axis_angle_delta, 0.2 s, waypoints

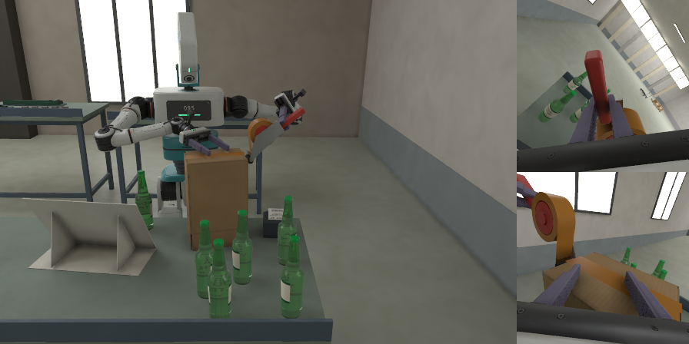R 485 116 1127, 75 63 -22, 64 -77 0, 88. L 482 386 1225, 93 -24 -26, 8 -57 82, 22. Base. Camera 2037 62 1592, -93 13 -34, 14 99 1

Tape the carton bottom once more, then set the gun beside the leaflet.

right position: 0.0 -0.1 -0.8; rotation: -0.72 0.68 0.09 1.4
left position: 0.0 0.3 -3.9; rotation: -0.99 -0.14 0.01 4.5; gripper: 0.0
base: -0.1 0.0 0.0
